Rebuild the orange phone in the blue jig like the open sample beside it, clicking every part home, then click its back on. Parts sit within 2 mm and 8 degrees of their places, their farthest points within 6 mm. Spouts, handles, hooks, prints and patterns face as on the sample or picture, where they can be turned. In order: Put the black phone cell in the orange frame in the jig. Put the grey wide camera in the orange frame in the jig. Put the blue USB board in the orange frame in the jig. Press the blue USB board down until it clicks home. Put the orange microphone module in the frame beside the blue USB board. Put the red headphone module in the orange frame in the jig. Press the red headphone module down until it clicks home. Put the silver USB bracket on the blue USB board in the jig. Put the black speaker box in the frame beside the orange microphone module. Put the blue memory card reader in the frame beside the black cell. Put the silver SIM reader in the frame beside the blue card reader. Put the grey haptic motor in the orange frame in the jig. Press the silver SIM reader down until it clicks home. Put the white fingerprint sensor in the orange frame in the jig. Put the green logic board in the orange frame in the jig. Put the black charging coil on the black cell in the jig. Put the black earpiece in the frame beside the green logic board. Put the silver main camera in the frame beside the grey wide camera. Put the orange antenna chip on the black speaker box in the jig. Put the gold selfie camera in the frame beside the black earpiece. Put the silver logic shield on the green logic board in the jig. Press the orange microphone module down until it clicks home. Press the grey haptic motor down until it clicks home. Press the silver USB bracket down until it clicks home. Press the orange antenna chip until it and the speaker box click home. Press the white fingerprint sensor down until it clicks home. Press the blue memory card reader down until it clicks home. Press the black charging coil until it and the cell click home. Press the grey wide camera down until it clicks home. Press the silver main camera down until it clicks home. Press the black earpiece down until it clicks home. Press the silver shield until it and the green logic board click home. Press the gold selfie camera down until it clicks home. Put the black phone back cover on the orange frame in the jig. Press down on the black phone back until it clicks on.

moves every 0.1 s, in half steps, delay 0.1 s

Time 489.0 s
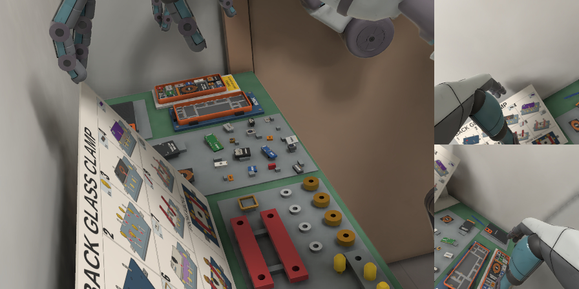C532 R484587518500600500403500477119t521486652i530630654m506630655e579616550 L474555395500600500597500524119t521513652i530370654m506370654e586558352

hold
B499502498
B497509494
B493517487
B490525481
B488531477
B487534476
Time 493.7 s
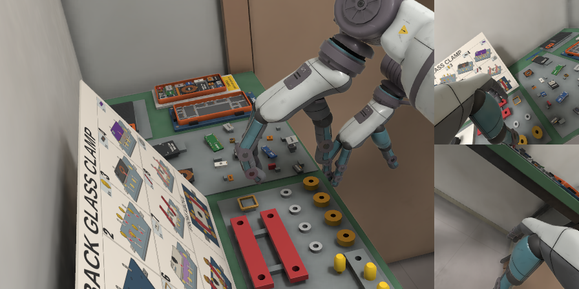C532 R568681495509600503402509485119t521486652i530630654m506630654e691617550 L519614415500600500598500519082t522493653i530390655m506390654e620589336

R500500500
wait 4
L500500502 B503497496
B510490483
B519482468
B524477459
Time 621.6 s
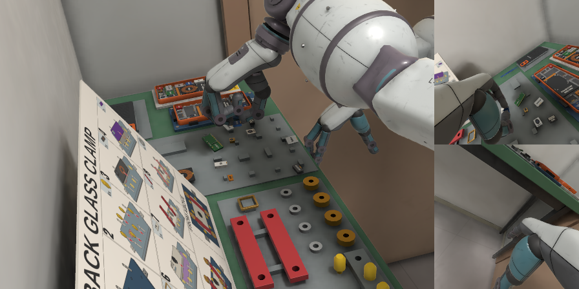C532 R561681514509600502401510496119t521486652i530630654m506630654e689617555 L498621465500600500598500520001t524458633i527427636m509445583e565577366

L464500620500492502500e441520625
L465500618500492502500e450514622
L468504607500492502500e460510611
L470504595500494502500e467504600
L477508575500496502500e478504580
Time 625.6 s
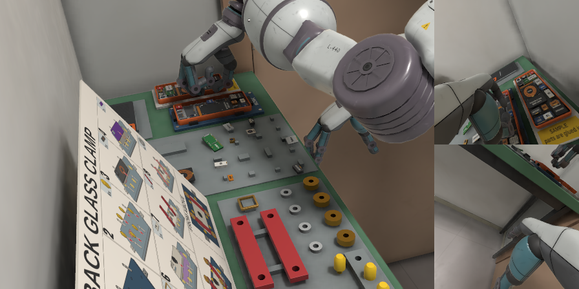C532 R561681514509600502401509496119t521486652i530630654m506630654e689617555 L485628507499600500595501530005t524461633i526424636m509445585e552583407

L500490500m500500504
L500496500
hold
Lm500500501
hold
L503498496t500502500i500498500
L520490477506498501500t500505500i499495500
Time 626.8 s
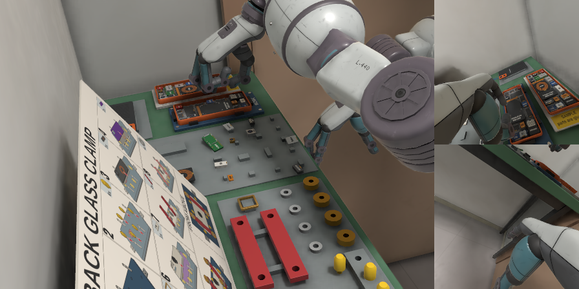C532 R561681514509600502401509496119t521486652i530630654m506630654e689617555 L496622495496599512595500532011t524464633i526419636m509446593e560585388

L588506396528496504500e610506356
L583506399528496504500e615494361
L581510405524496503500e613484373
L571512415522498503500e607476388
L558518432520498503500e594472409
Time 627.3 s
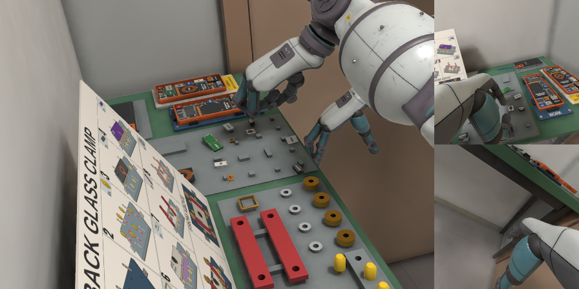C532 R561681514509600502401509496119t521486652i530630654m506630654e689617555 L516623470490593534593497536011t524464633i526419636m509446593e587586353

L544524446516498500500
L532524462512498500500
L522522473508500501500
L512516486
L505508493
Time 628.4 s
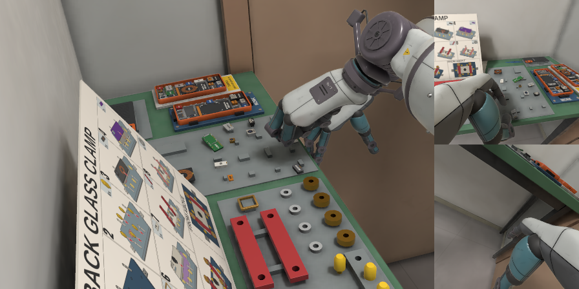C532 R561681514509600502401509496119t521486652i530630654m506630654e689617555 L527629457487588546593495536011t524464633i526419636m509446593e606581336

L487530522e488520525
L493524517e491512517
L497518510
L499508504
hold
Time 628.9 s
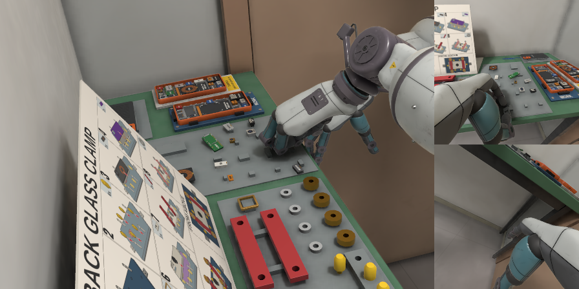C532 R561681514509600502401509496119t521486652i530630654m506630654e689617555 L525636462487588546593495537011t524464633i526419636m509446593e605586342

hold
Lt500497500i500502500
Lt500494500i501506500
hold
Lt500497500i501506500
Lt500503500i500501499
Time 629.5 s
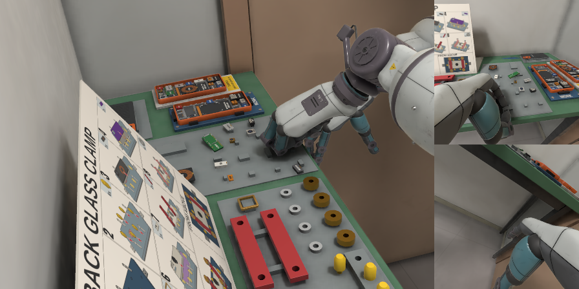C532 R561681514509600502401509496119t521486652i530630654m506630654e689617555 L525637462487588546593495537005t524460633i526423636m509446593e605586342

Lt500501499i500503498m500500499
Lt500499498m500501496
Lt500497499i500503499
Lm500500496
Lm500500496
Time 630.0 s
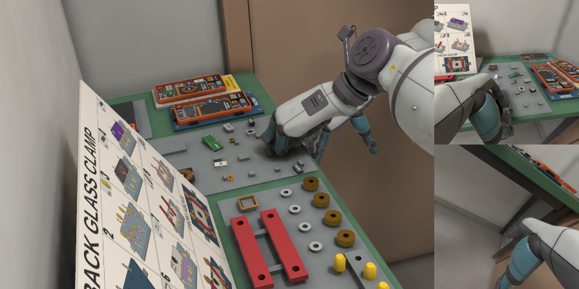C532 R561681514509600502401509496119t521486652i530630654m506630654e689617555 L525637462487588546593495537005t524461633i527425635m509446590e605586342

Lm500500496
Lm500500496
L498482502m500499497
L493450507498500500500
L472426524492502497500
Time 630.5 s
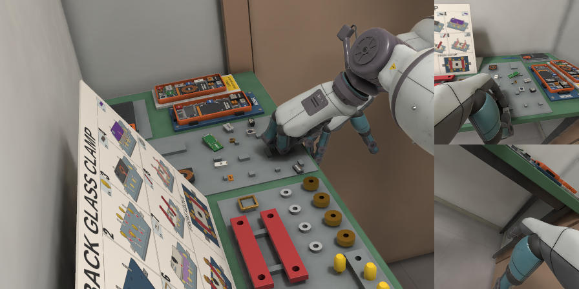C532 R561681514509600502401509496119t521486652i530630654m506630654e689617555 L525636462487588546593495537005t524461633i527425635m509446584e604586342

L446424555481504493500e393502569
L417442581473506492500e361506609
L401464597469508489500e353504632
L395486598469508489500e364496642
L397494598469508489500e374486643
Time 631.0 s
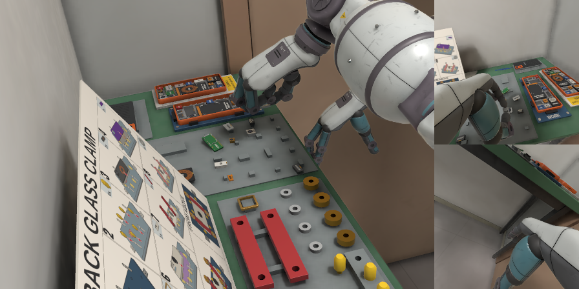C532 R561681514509600502401509496119t521486652i530630654m506630654e689617555 L511621476493594532594495534006t524461633i527425635m509445583e580587360

L402496593471506492500e391476640
L408498588475506492500e408470632
L420502575477506493500e429468615
L434508563481504493500e445472597
L449510547486504496500
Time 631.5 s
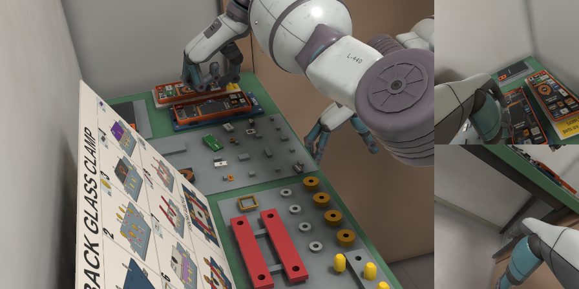C532 R561681514509600502401509496119t521486652i530630654m506630654e689617555 L488621497504599509595494530006t524461633i527425635m509445583e554581393

L463512533490502499500
L475510521
L486508510
L495504503
L498500500
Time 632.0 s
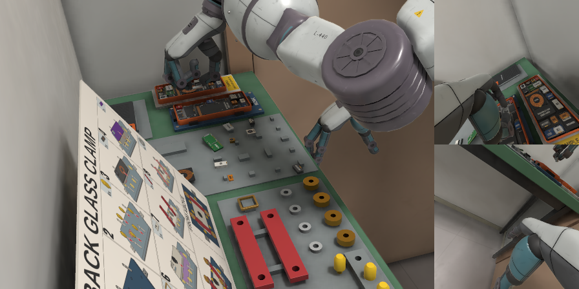C532 R561681514509600502401509496119t521486652i530630654m506630654e689617555 L479623505507600501596493529006t524461633i527425635m509445583e548578407

L500500500500500500500
hold
hold
L500500498516500502500
L503500496531498507500
L503502490549496509500e551542427
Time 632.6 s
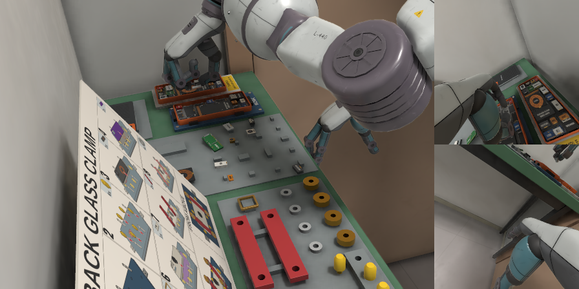C532 R561681514509600502401509496119t521486652i530630654m506630654e689617555 L479623506506600504596493528006t524461633i527425635m509445583e549578406

L503502490559494509500e564550418
L503504490559494509500e572550424
L505506495551496507500
L502500500535498507500
L501502504522498503500
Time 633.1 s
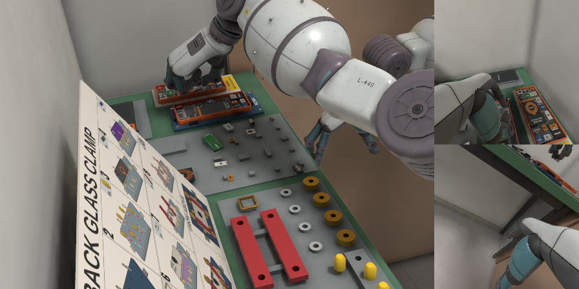C532 R561681513509600502401509496119t521486652i530630654m506630654e689617555 L479623506497587549595487528006t524461633i527425635m509445583e566591387

hold
hold
hold
hold
L500518498
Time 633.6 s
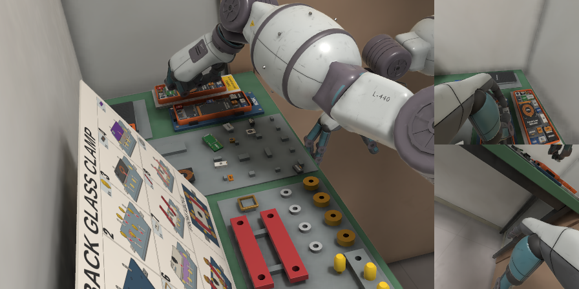C532 R561681514509600502401509496119t521486652i530630654m506630654e689617555 L479623507496584554595486528006t524461633i527425635m509445583e567592387

L500536498
L500548498
L500542498e510510499
L500530498
L500520498
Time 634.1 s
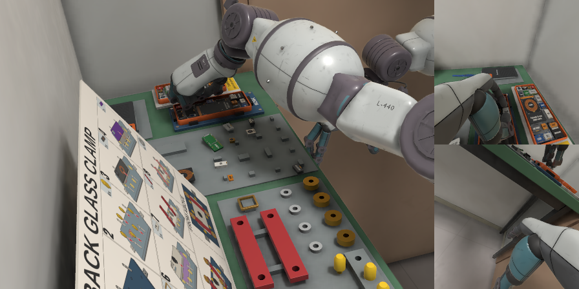C532 R561681514509600502401509496119t521486652i530630654m506630654e689617555 L479632506497584554595486527006t524461633i527425635m509445583e569594387

L500508500
hold
hold
Lt501498499
Lt500499500i500501500
Lt500501500i500499500
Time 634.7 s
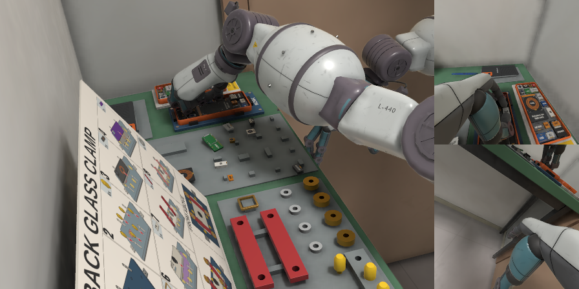C532 R561681514509600502401509496119t521486652i530630654m506630654e689617555 L479634506496584554595486528006t524461633i527425635m509445583e570595387

hold
Lt500502500i500498500
Li500497500m500500504
Lt500500499m500501506
Lt500499500m500500507
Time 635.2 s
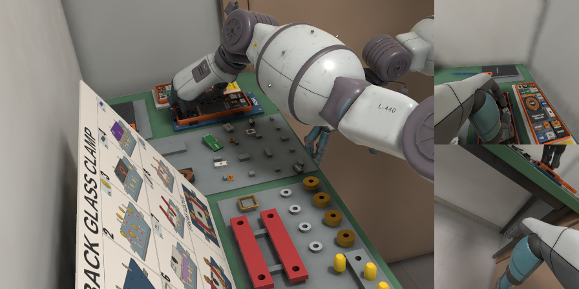C532 R561681514509600502401509496119t521486652i530630654m506630654e689617555 L479634506496584554595486528008t524463634i527423636m509445584e570595387

L500498500m500500505
L500482500m500500504
L500464500
L498456500
L500464500
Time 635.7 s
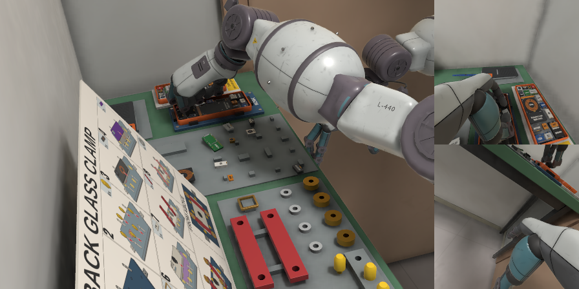C532 R561681514509600502401509496119t521486652i530630654m506630654e689617555 L479630506496584554595486528008t524462634i527422635m509446592e569594387

L500476502
L502484500e493492495
L500492500
hold
hold
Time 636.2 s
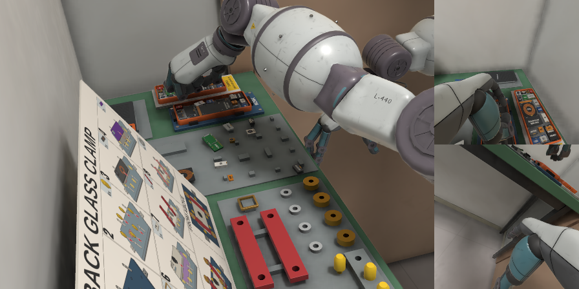C532 R561681514509600502401509496119t521486652i530630654m506630654e689617555 L479624506496584554595486528008t524462634i527422635m509446593e567592386

hold
L518490474494498499500t500497500i500504500
L538482447486498498500t500499499i500502499
L559480416480496497500t500496498i500504498m500500498e518480434
L571490399477496495500t500498500i500501500m499500500e523478423
L579496388473496494500t501500500i500501500e530476417
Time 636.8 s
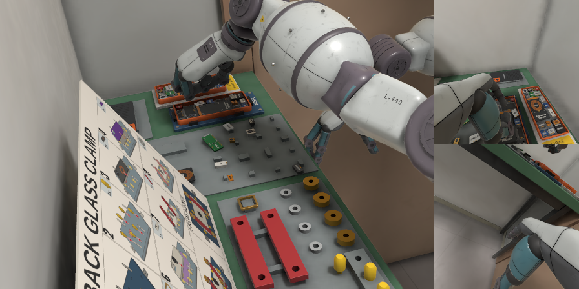C532 R561681514509600502401509496119t521486652i530630654m506630654e689617555 L485622497496588548595488530004t524460633i527425635m509446592e569590379

L579500386471496494500t500498499i500503499m500500498e534478420
L579498388470496496500t500499500i500500501m500500501e534474422
L579502388471494494500i500501500m501500500e535472424
L579502388473494494500t500500501i500499501m500500502e539472427
L575502390473494494500e541470429
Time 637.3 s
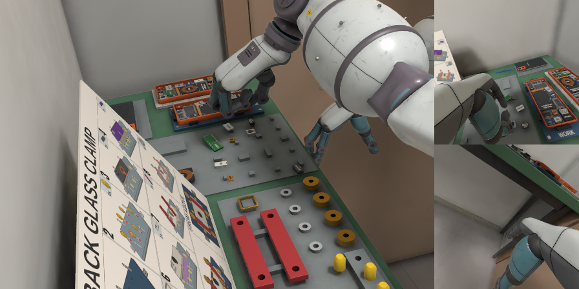C532 R561681514509600502401510496119t521486652i530630654m506630654e689617555 L505621469497596527593493537001t524458632i527426635m509446592e578585359

L572508397472496496500e539472437
L564508410474496496500e538474445
L553514425480496497500e535480457
L543516440484498496500e529484466
L533520456486498496500e522490475
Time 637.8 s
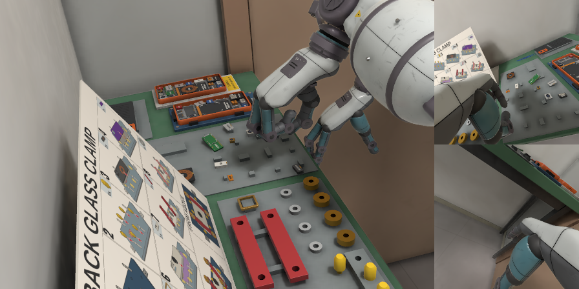C532 R561681514509600502401509496119t521486652i530630654m506630654e689617555 L521623444498600507591499542001t524458633i527426635m509446593e588578344

L521514469
L511510483
L505506491
L502500498498500500500
hold
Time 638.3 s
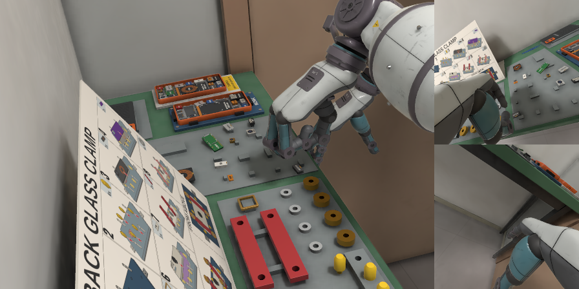C532 R561681514509600502401509496119t521486652i530630654m506630654e689617555 L526626437500600501590500543001t524458633i527426635m509446593e593576340

hold
L498500500
hold
L498510502
L497526508
L497540510
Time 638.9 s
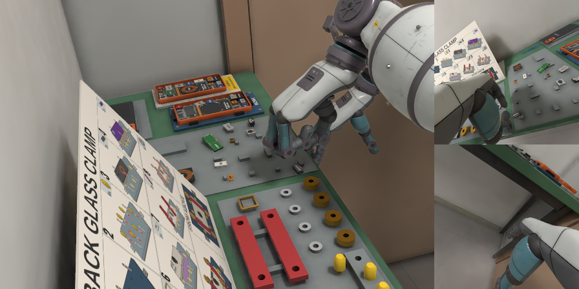C532 R561681514509600502401509496119t521486652i530630654m506630654e689617555 L526626437500600500590500543001t524458633i527426635m509446593e593577340

L497542510
L497536506
L500526502
L500514500
hold
